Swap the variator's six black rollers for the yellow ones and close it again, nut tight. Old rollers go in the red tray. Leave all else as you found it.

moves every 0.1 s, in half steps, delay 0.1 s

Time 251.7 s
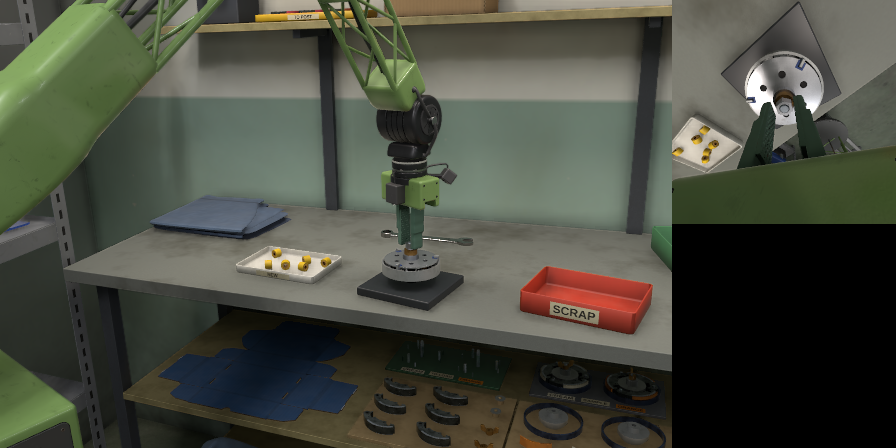C517 R528608550500600500557500418025e477456496

R500500500500558500500
R500500500500576500500
R500500500500580500500
R500500500500580500500
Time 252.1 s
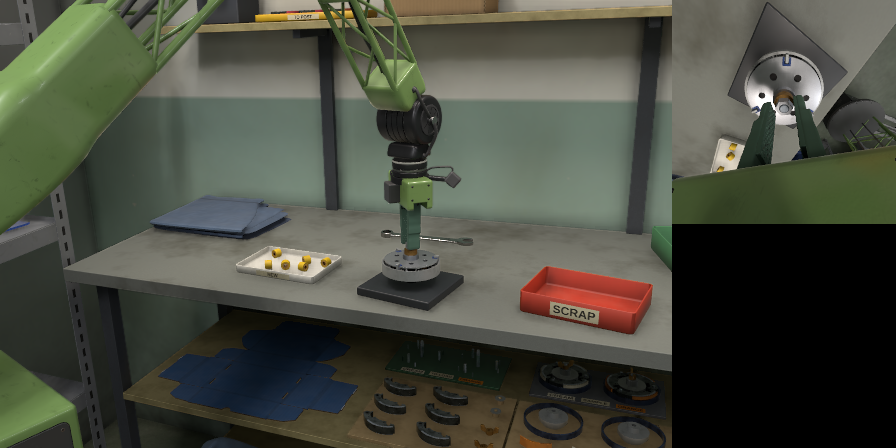C517 R528608550500600500509500400025e478456496

R500500500500580500500
R500500500500580500500
R500500500500582500500
R500500500500582500500
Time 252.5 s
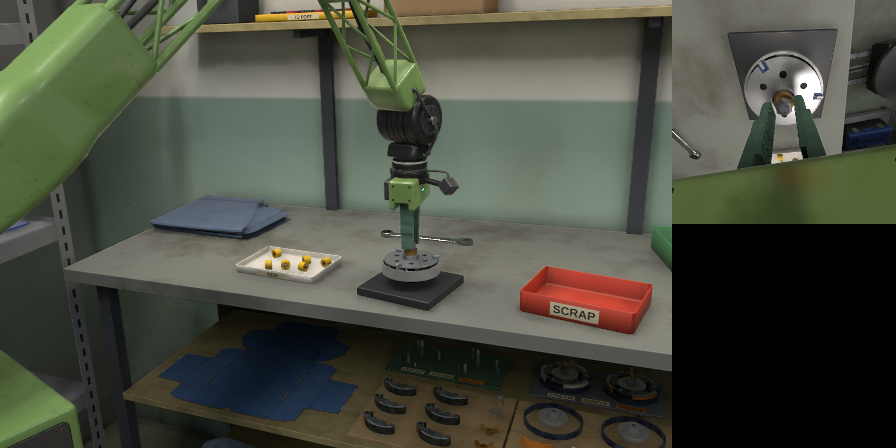C517 R528608550500600500449500414025e478456496

R500500500500580500500
R500500500500580500500
R500500500500580500500
R500500500500580500500
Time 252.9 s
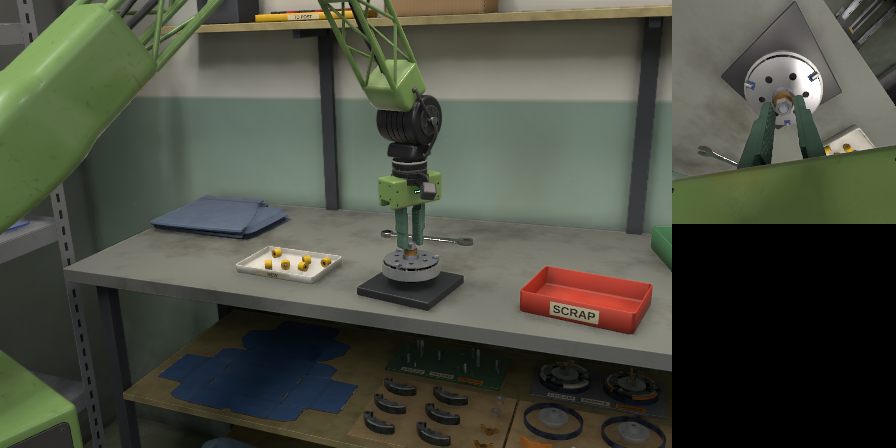C517 R528608550500600500408500460025e477456496

R500502500500580500500
R500502500500580500500
R500500500500580500500
R500500500500580500500
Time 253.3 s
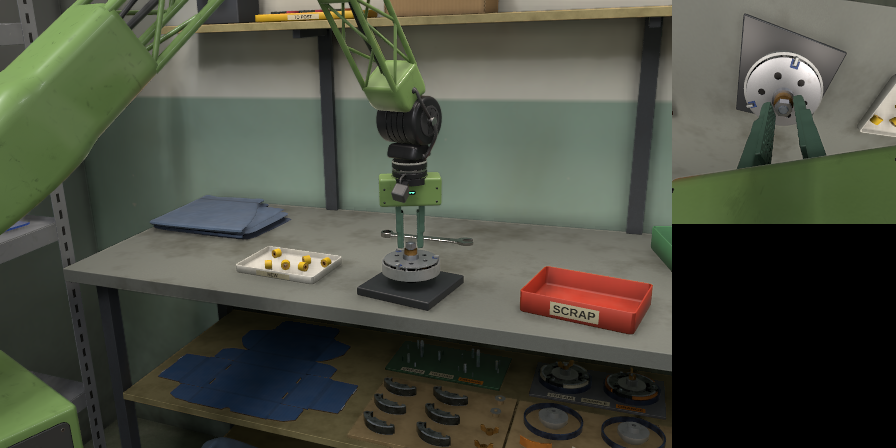C517 R528609550500600500402500520025e478456496

R500500500500580500500
R500500500500580500500
R500500500500580500500
R500500500500580500500
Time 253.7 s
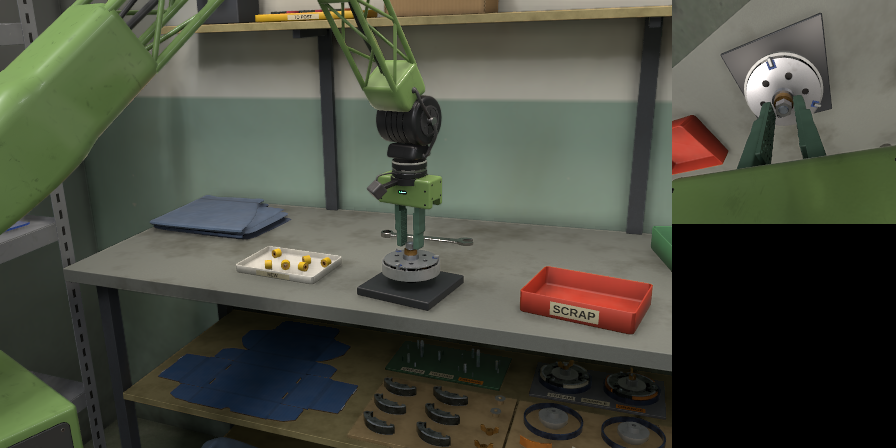C517 R528609550500600500432500573025e477457496

R500500500500580500500
R500500500500580500500
R500500500500580500500
R500500500500582500500
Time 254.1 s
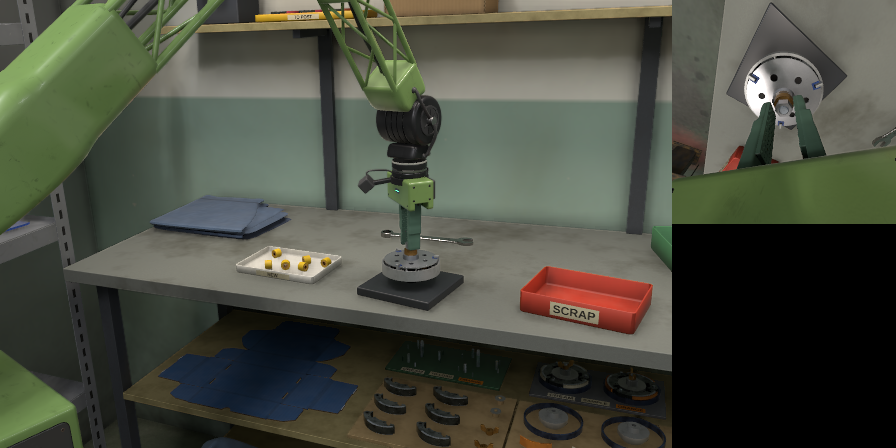C517 R528609550500600500487500599025e478457496

R500500500500582500500
R500500500500580500500
R500502500500580500500
R500500500500580500500
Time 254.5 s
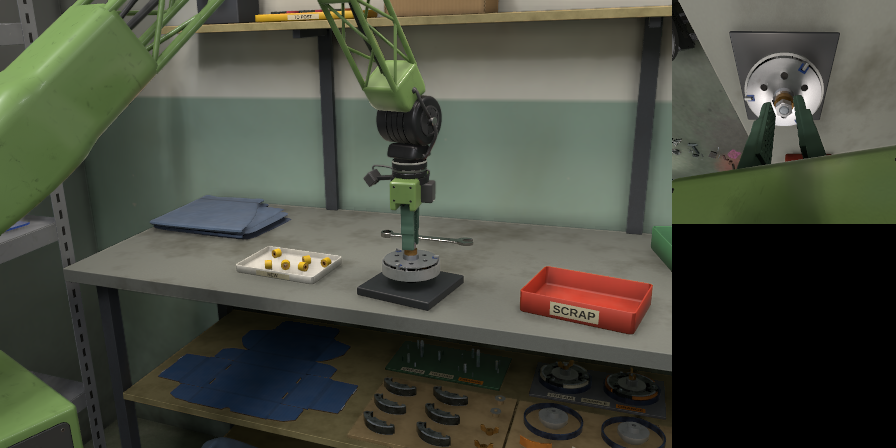C517 R528609550500600500548500588025e478457496

R500500500500580500500
R500500500500580500500
R500500500500580500500
R500500500500580500500
